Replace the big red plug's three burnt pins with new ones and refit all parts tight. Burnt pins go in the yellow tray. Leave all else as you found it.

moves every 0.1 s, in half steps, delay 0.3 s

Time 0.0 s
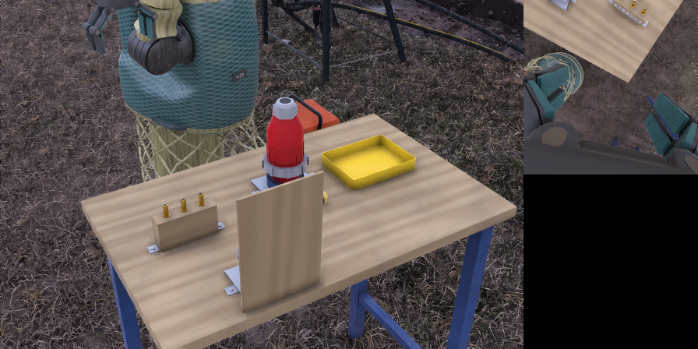C533 R424628578499600500424500435112e445558696

hold
R500496500
R500488500e500490500
R501478502e500478500
R501470502e500466500
R501460502e500460500
R500452500e500458500
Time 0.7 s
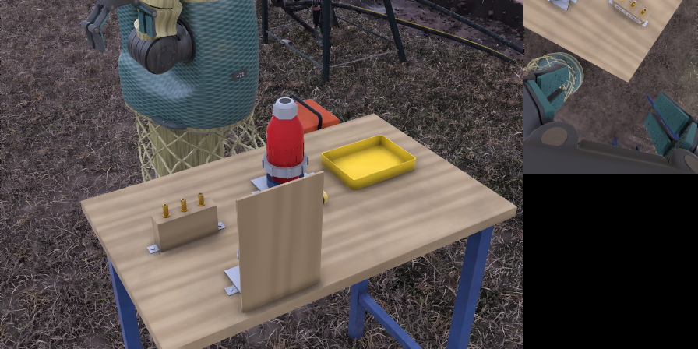C533 R423626578499600500424500435112e445557696

R500448500e498458501
R501452502e498458501
R501458502e500458500
R501460502e500458500
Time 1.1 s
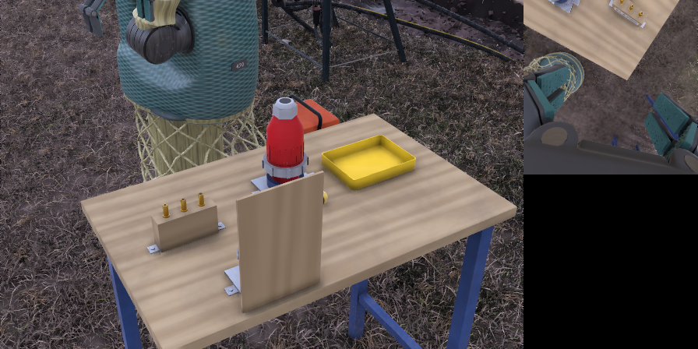C533 R423615578499600500424500435112e445547696

R500458500e500458500
R500458500e500458500
R501458502e500458500
R503460501e500458500
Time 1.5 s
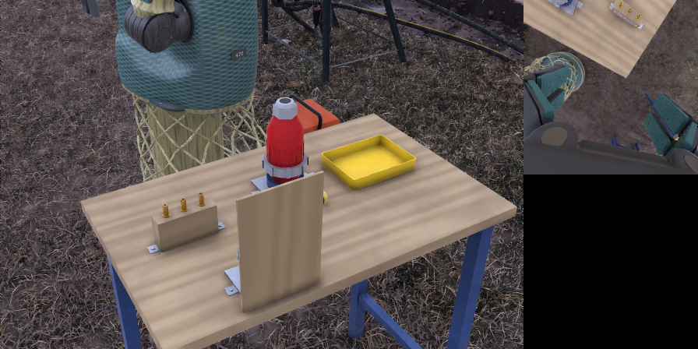C533 R423606578499600500424500435112e445538696

R501458502e500458500
R500458500e500458500
R500458500e500458500
R501458502e500458500
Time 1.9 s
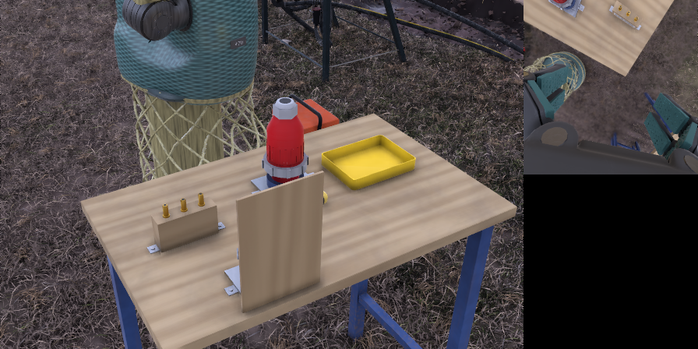C533 R424598578499600500424500435112e445531696

R501456502e500458500
R501458502e500458500
R500458500e500458500
R500458500e500458500
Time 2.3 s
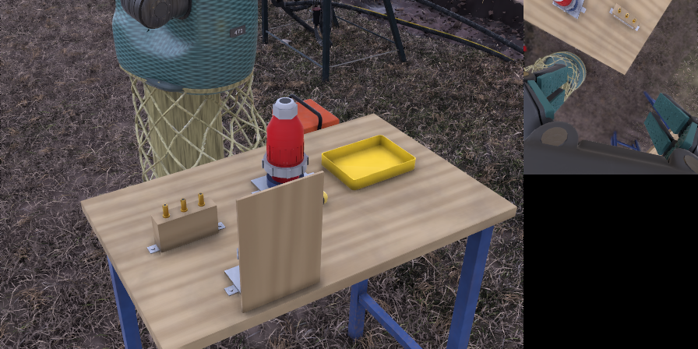C533 R423588578499600500424500435112e445521696

R500458500e500458500
R501462502e502458499
R501470502e502458499
R503480501e502470499
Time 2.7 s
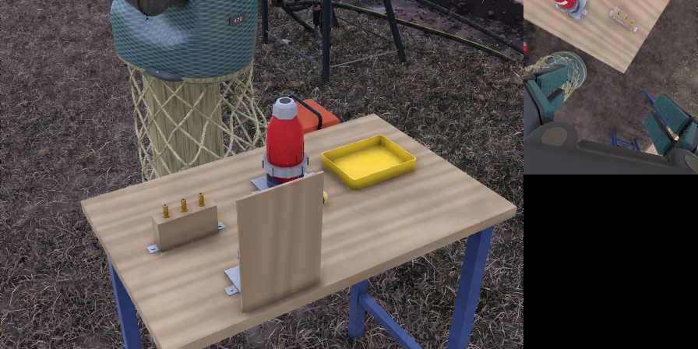C533 R423579578499600500424500435112e445512696

R502490499
hold
hold
hold
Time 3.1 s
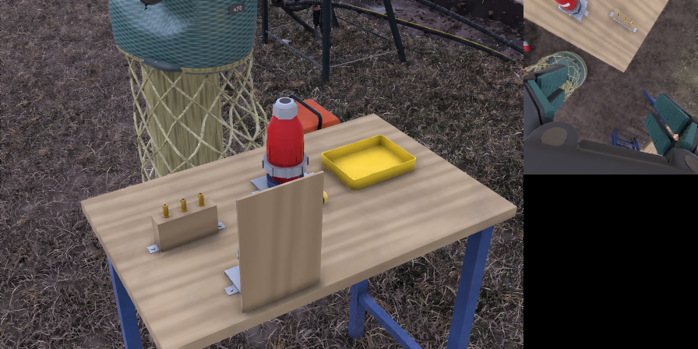C533 R424574578499600500424500435112e445504696

hold
B503500498
B514500490
B529499478
R504504494 B541499468
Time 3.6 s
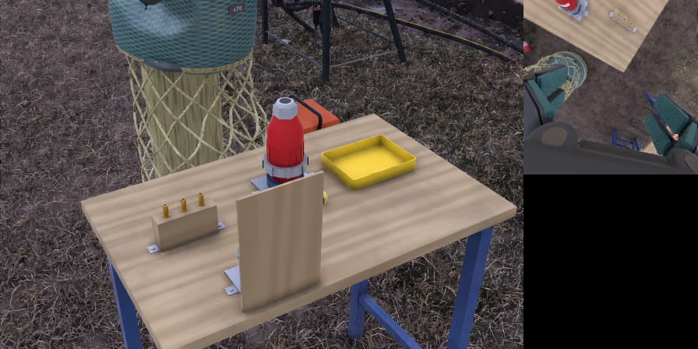C533 R424573578499600500424500435112e445504695

R503504492 B547499465
B545499466
R497496503 B535499472
B520499484
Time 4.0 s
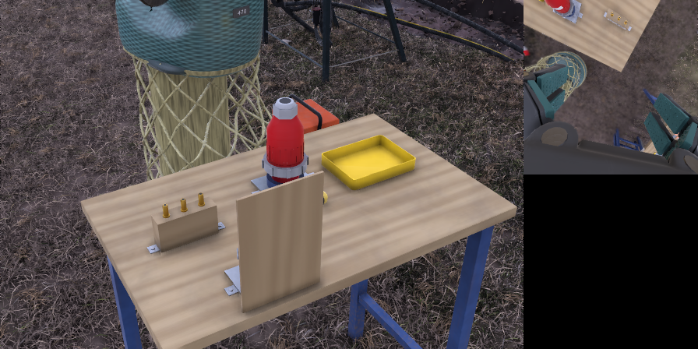C533 R419574570499600500420500441112e449504683

R500496509
hold
R502496505
hold
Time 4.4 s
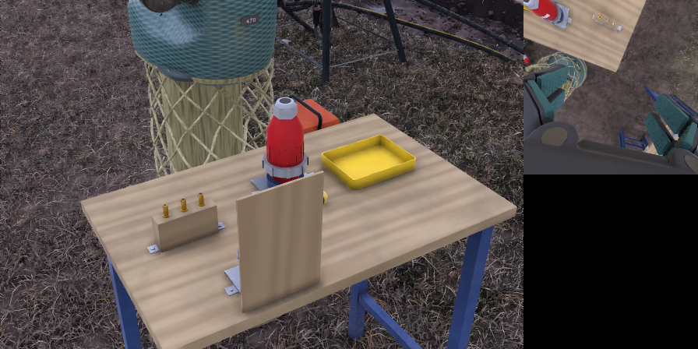C533 R414574562499600501416500446112e451504676

hold
hold
hold
hold
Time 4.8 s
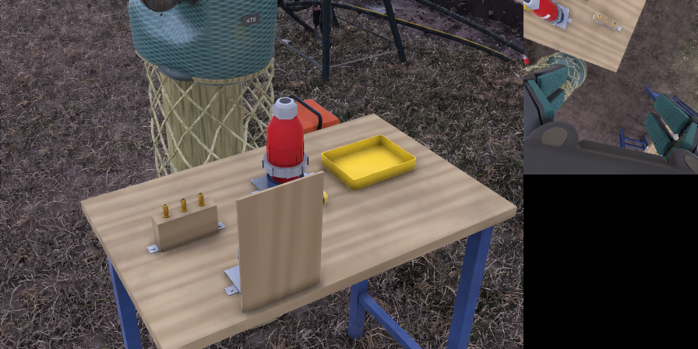C533 R414573562499600500416500446112e452504676

hold
R503502501500500500460
R516514506500506500500e536508497
R534528511500512500500e572518494
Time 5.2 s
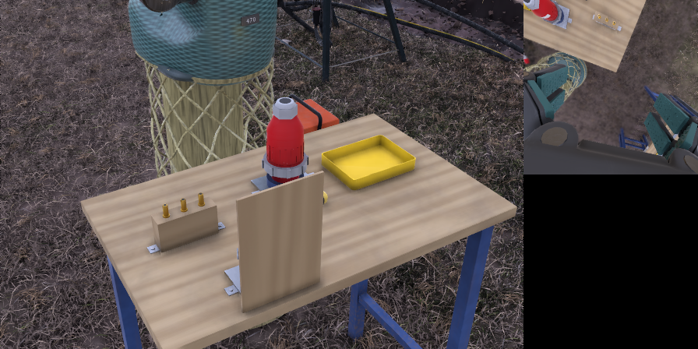C533 R414573562499600500416500446112e452504676

R564550519500520500500e591524503
R587572527500528500500e572518522
R594582532500532500500e528504538
R587578533500532500500e507498539
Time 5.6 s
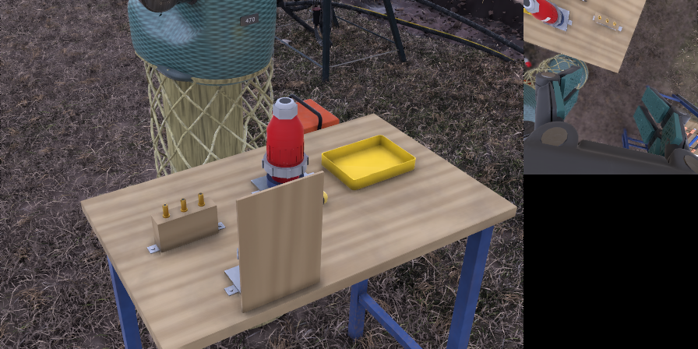C533 R417577564500600500413500450073e459506675

R554550522500520500500e502498523
R521518508
R504500500501502497500
hold
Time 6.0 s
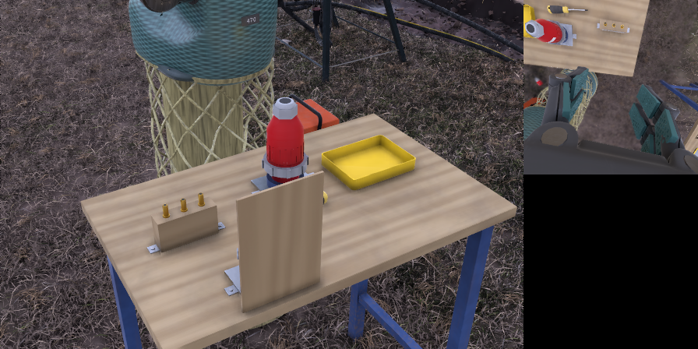C533 R438595570499600500404499472072e469508682

R498498501
hold
hold
hold
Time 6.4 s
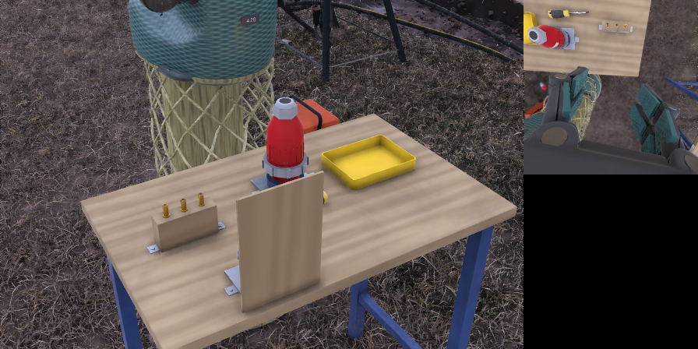C533 R439596570500600501403500474072e469507682

hold
R501504502
R504510500503502501500e496500495
R507518501505504502500e491498489
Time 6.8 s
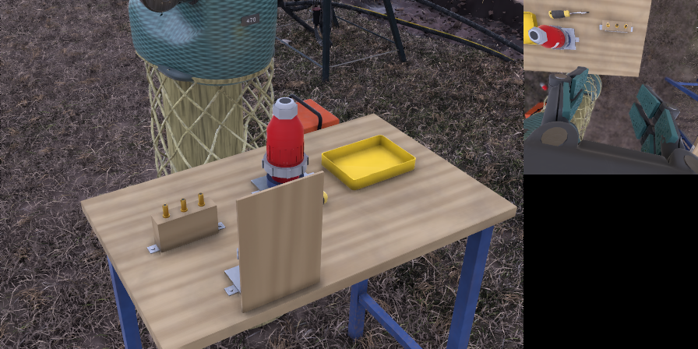C533 R439596570500600501403500474072e469507682

R510524502508504503500e486496484
R512530503510506502500e482496480
R515538504512506503500e479498474
R519544507515508504500e475498470
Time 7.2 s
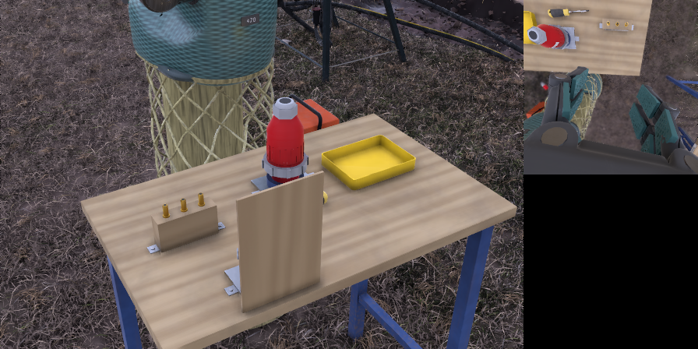C533 R440598571499600502403500475072e468507681

R521548508515508504500e472496467
R525550511515508504500e468496464
R526552514516510506500e464498459
R528554518517510508500e460498456
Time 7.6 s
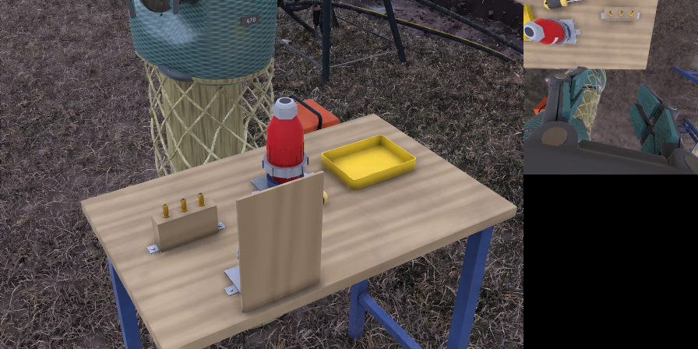C533 R444608572497599513402499481072e462507674

R531556519516510510500e457500454
R533556520516510510500e453502449
R537554523514510511500e451506445
R538550525512508512500e447508447
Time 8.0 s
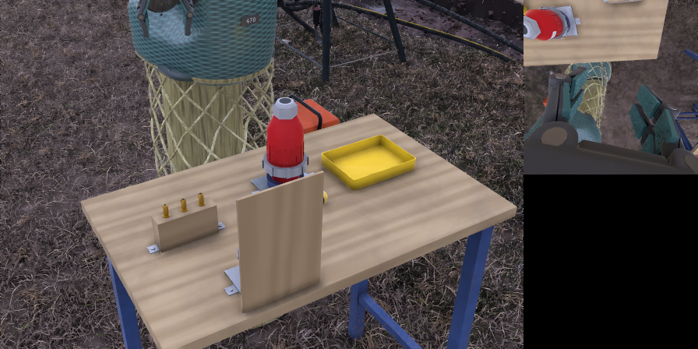C533 R448618574493597524401496487072e456506667

R540546526510508513500e444510444
R541544528508508514500e443512442
R542540529506506513500e440514441
R544536529503506512500e439518442
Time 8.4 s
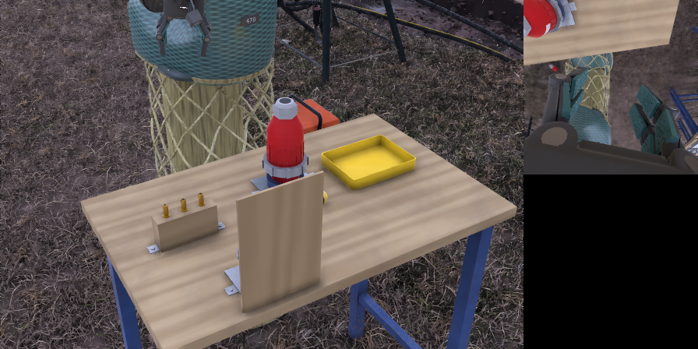C533 R456630579486593535401488493072e446507656

R545528528500508511500e437522443
R545522526498508510500e435524444
R545516526493508510500e433526445
R544512524492508506500e432530447
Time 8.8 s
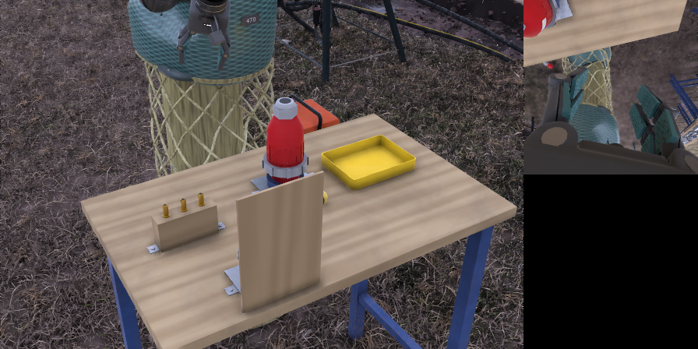C533 R465639585478589540403477497072e434510643

R543506522488508503500e433532449
R538502516487508501500e434536451
R530500508488506499500e434538451
R522498501488504497500e435542453
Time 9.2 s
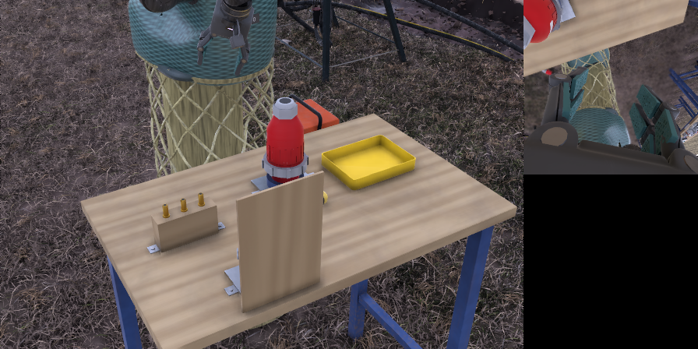C533 R476643591473589536405470505072e417518629

R521496497487504495500e438542456
R520494495487506495500e442544458
R519490494486508493500e444544464
R518488492485508491500e446544468
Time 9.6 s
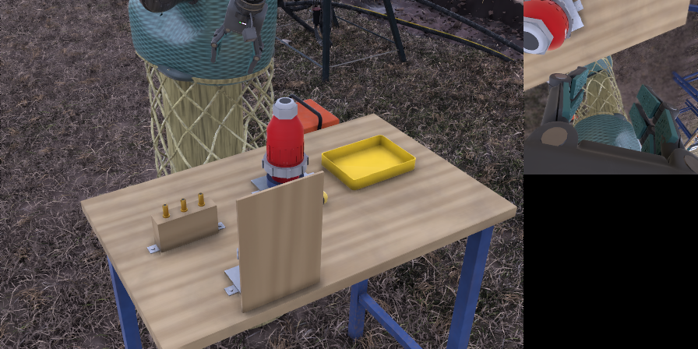C533 R483643592475593528405471512072e404526619

R518484492487508491500e447542469
R516482491487510491500e451542474
R514482487487510491500e454540477
R512482488487510491500e458538480
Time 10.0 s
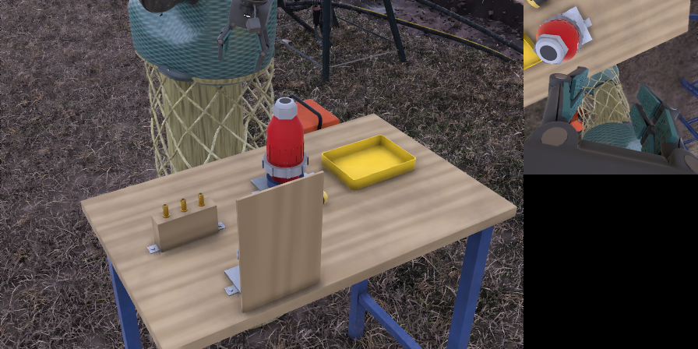C533 R487641590481596518405478520072e392536612

R510482489487510491500e461534482
R508482488489510490500e465532485
R508482488491510491500e468530488
R507484490491508491500e474528490
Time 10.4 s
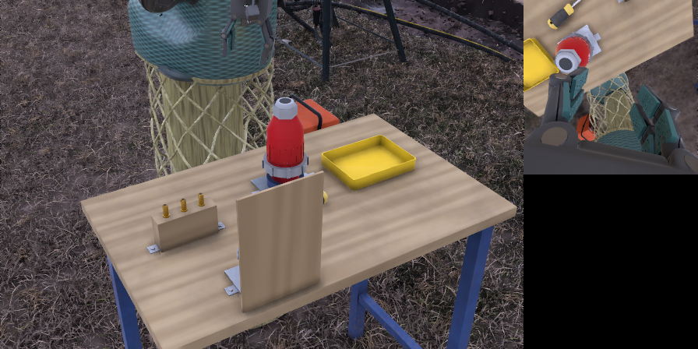C533 R489638588488599511405486528072e385542608

R505486491492508493500e476524491
R504488494493506494500e481518493
R502490495496504495500e487514495
R503492497498504496500e490510498
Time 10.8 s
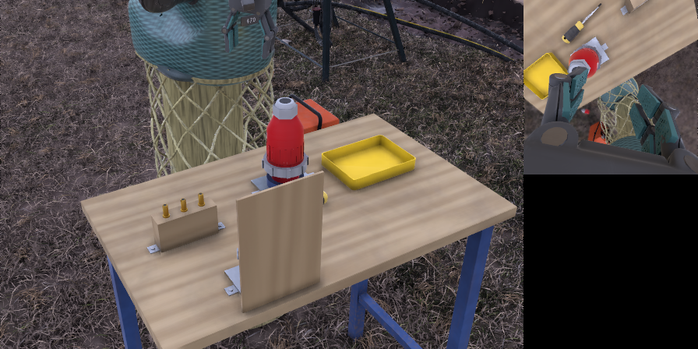C533 R491634585496600504407495536072e378548605

Re495506498
hold
hold
hold
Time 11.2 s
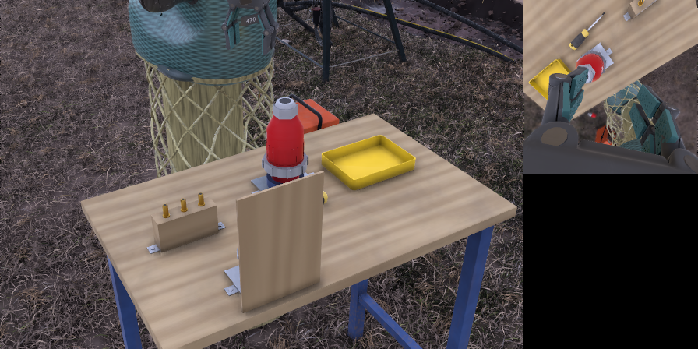C533 R491632584500600501408500540072e375552604

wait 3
R511512504498502501500
R523528507498506501500
R543554511500508500500e550492480
R559576515500512500500e570494470
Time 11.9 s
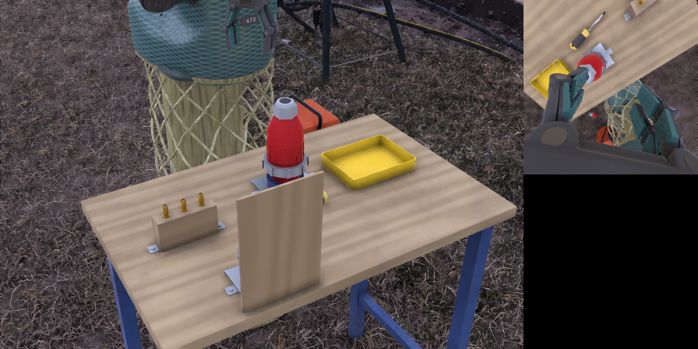C533 R491632584500600500408500540072e376551604

R564586515500514500500e583494471
R561582514500514500500e584496473
R547560512499510498500e565498479
R530538508499506498500e540500486
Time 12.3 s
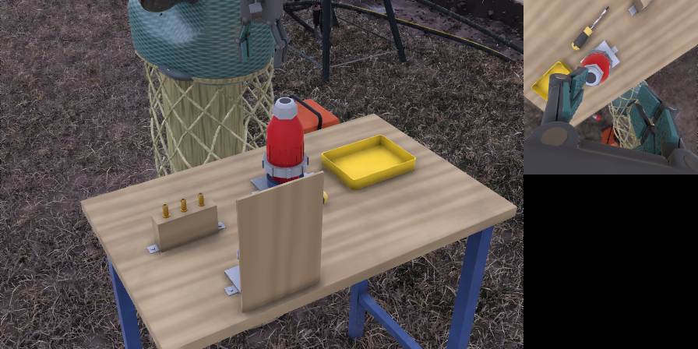C533 R501645586499600500412500547072e390549599

R513518505
hold
hold
R499520498
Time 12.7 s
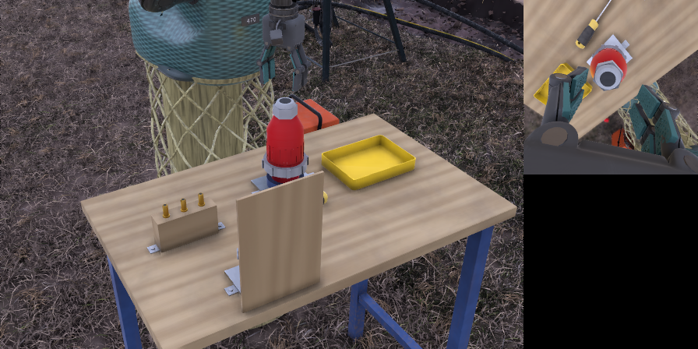C533 R510656588499600500415499552072e400549596

R499542494
R500562489500498500500e516524477
R501570488e519530474
R499556492e518522481
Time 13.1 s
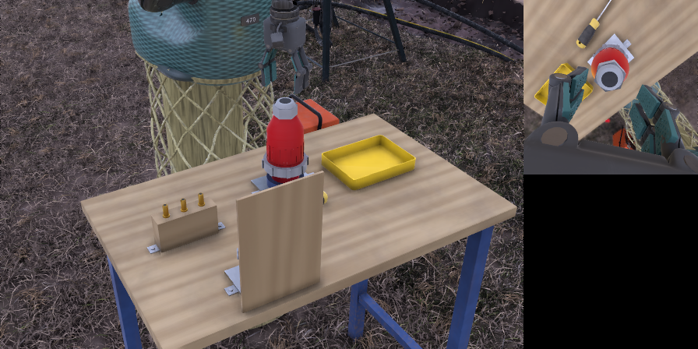C533 R510659588500600500415500552072e401550595

R501532497499500498468e511510491
R501512502e505504496
Re502502499
R500500500
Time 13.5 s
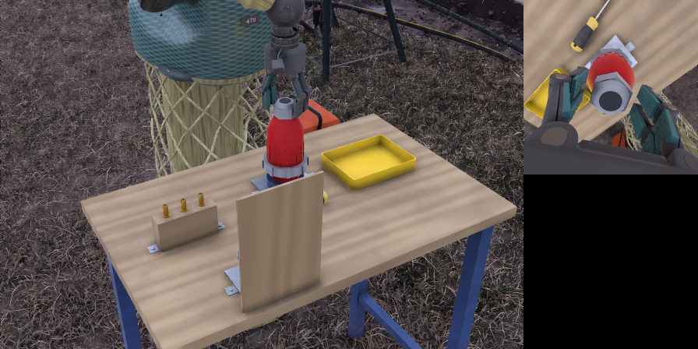C533 R510672586500600500414500552072e406555590

hold
hold
R500500500500492500500
R500500500500454500500e488520488
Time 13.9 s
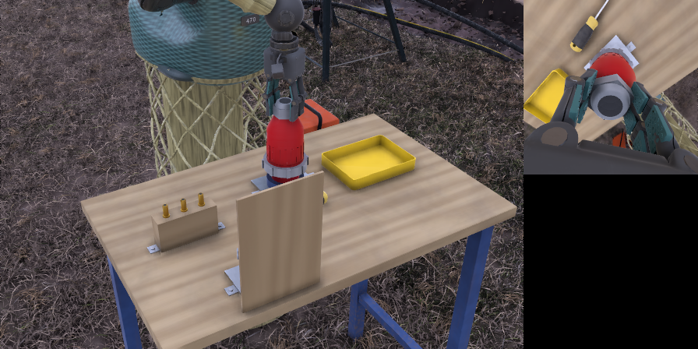C533 R510674586500600500414500552050e406555590

R500500500500412500500e478538479
R500500500499394498500e477544478
R500500500499394498500e478542479
R500500500499396498500e478540479
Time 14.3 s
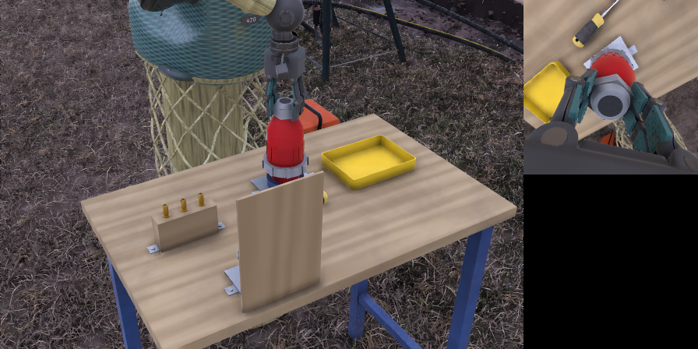C533 R510674586500600500402500521050e404559588

R500500500499396498500
R500500500499396498500e482536484
R499500498498398496500
R497500499498398496500e481534487
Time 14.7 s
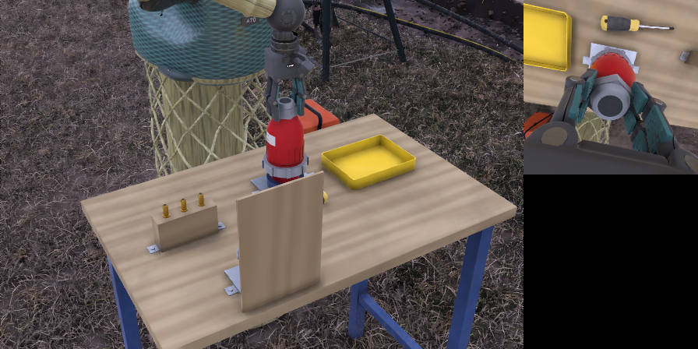C533 R510674586500600500417500445050e400567583

R497500499499396498500
R497500499499396498500e483532488
R497500499499398498500
R497500497499398498500e487530491
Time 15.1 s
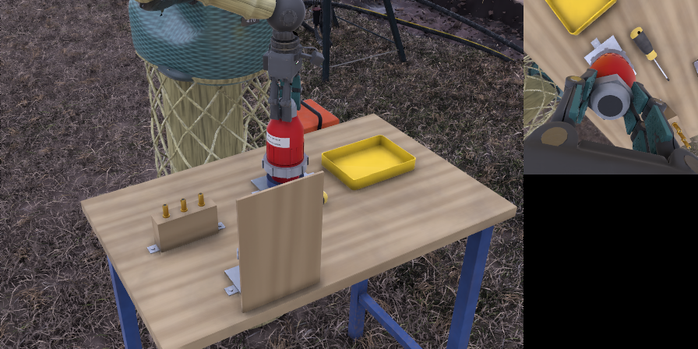C533 R511674586500600500480500402050e398573580

R497500497499396498500
R498500496501396497500e487528491
R498500496501398497500
R498500496499398498500e488526492
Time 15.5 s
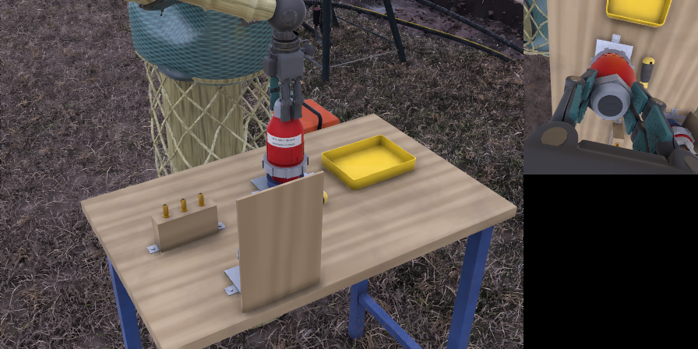C533 R511674586499600500546501411050e396578579

R498500496499396498500
R498500496499396498500e488526492
R498500496500398496500
R498500496501398497500
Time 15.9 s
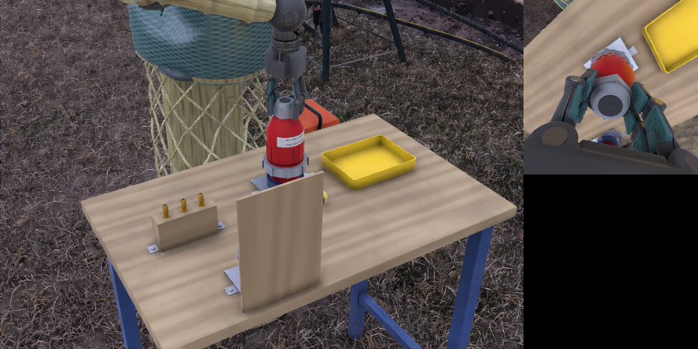C533 R510673586499600500598501480050e395584577

R498500496501398497500e487522495
R498500496501396497500
R500500496501402497500e489524494
R500500496501436497500
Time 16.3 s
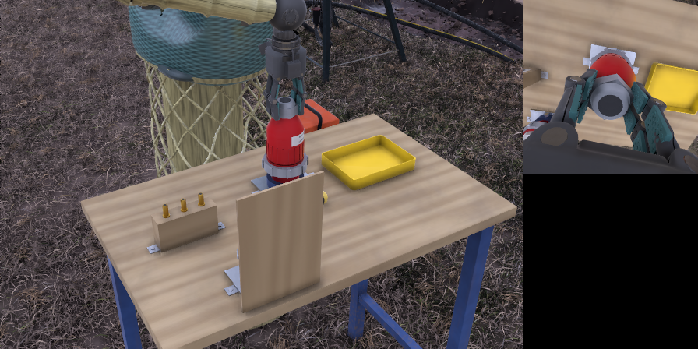C533 R510673586498600500589502546050e395587576

hold
hold
hold
hold
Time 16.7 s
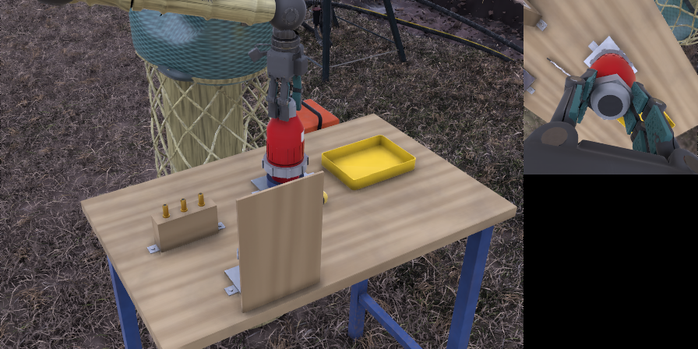C533 R510673586498600499549502587050e394591574

Re490530493
Re486550489
Re486552489
Re487550491
Re487552491
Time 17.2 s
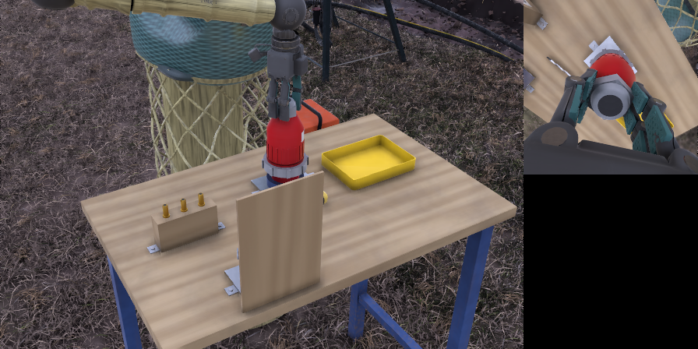C533 R510673586498600499549502587050e393593574

R500500496e490550492
Re492550493
Re490552493
Re493550494
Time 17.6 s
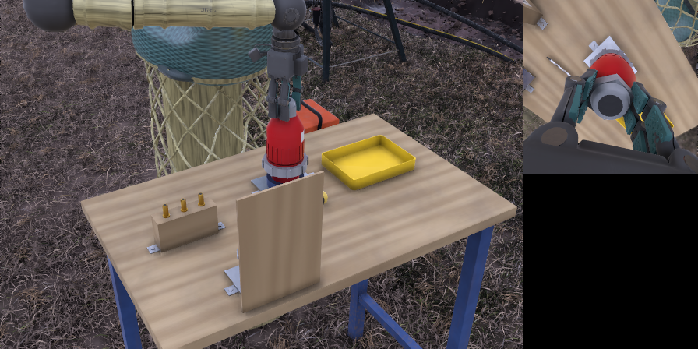C533 R510673586498600499549502587050e392606571

hold
hold
hold
R500500500500500500500
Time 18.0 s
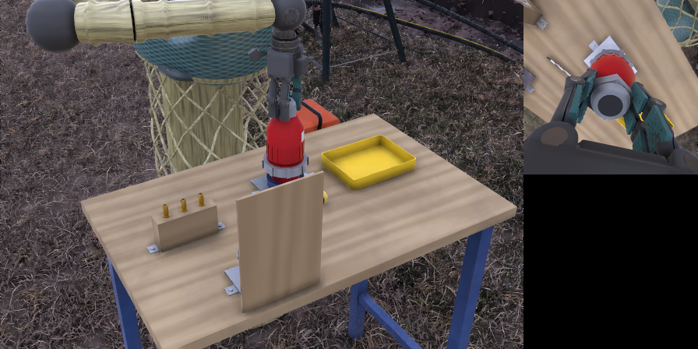C533 R510673586498600499549502587050e392615570

hold
hold
hold
R500500500500500500500
hold
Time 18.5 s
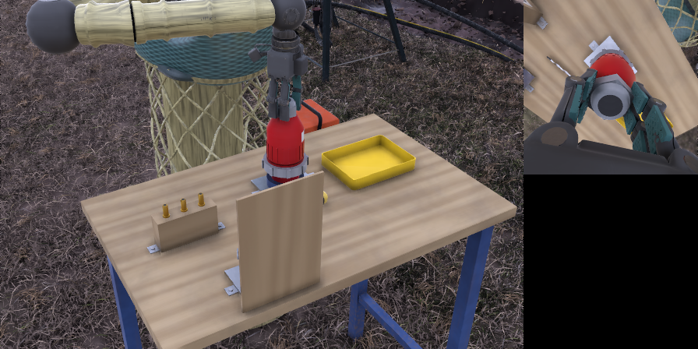C533 R510673586498600499548502588050e392614570

hold
hold
R500500500500500500500
hold
hold
hold
R500500500500500500518
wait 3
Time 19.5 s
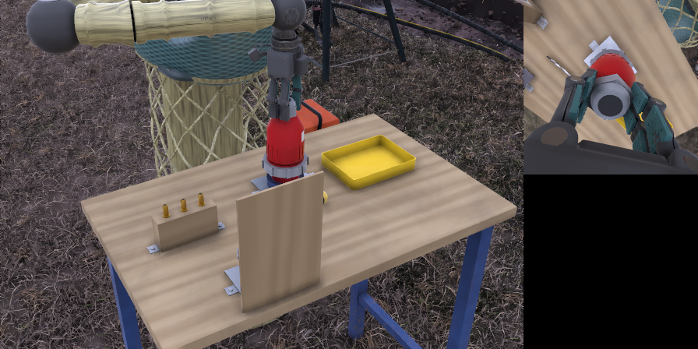C533 R510673586498600499548502588050e392614570

R501500502500506500500
R503500501501540497500
R502500499501576497500e496498502
R501498497502594499500
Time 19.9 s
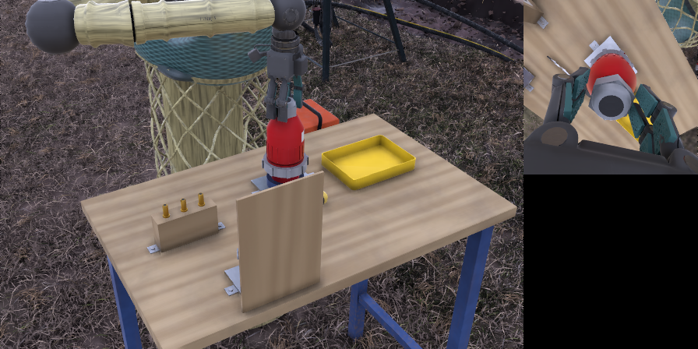C533 R510673586498600499549502587068e392614570

R502498499502598499500e501494502
R503498501500600500500e503494501
R503500501501600502500e504494500
R503500501501600502500e504492500
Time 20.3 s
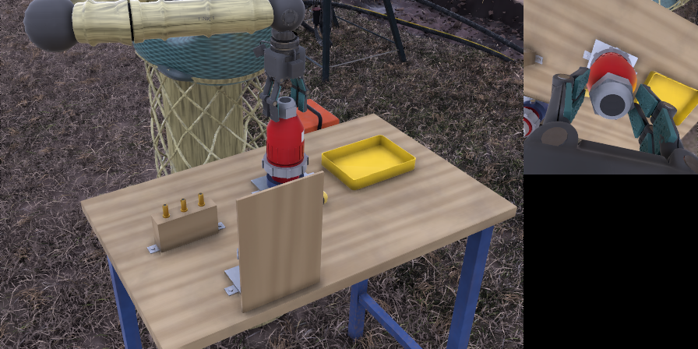C533 R510673586500600500588500548068e391613570

R503500501500600500500
R503498501500600500500e498492501
R502498499500600500500
R502500499501600502500e500496500
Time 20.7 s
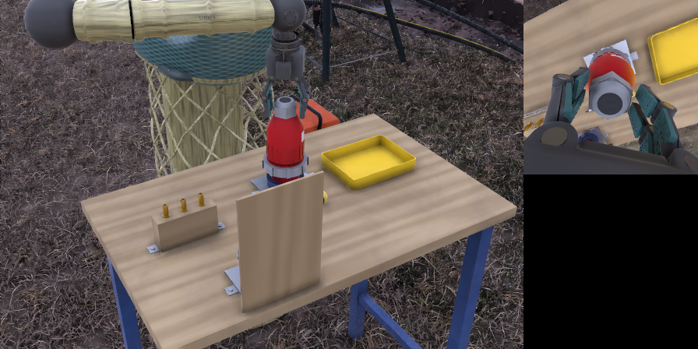C533 R511674586500600501594500465068e391611570

R500500500501600502500
R500500500500600500500e499492503
R500498500500600500500
R500500500500600500500e498496501
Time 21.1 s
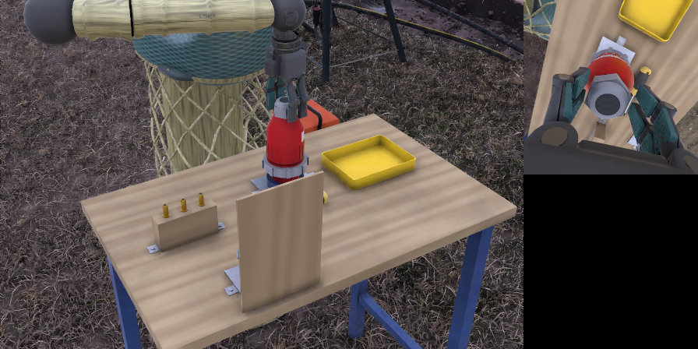C533 R511674586500600501544501410068e391610570

R500498500500600500500
R500500500503600501500e501490502
R500498500503600501500e501492502
R499500503500600500500
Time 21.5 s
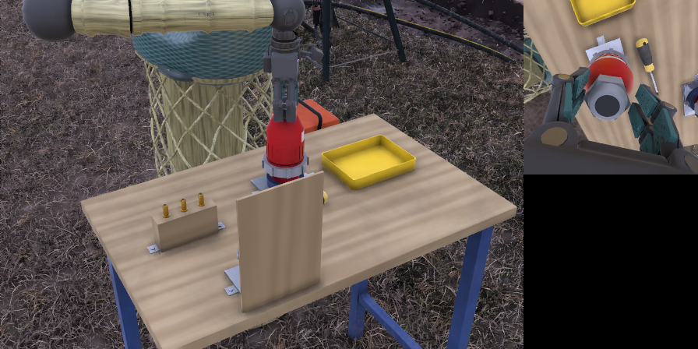C533 R511673585501600500479500402068e391608571

R499500503500600500500e499490503
R498498501501600502500e498494501
R498500501501598502500
R501500502500566500500e503496501
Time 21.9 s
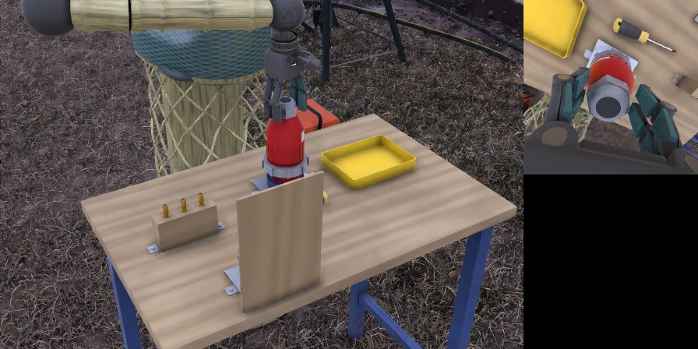C533 R511673585501600500417500444068e391606571

R501500502500526500500
hold
hold
R503500501
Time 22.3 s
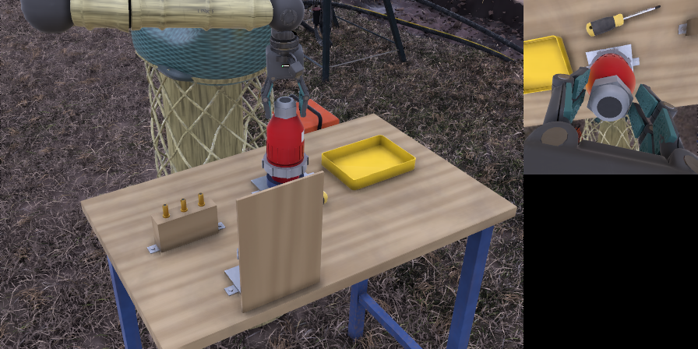C533 R510673586500600500400500499068e391604572

R503498503500498500472
hold
hold
R501500502
hold
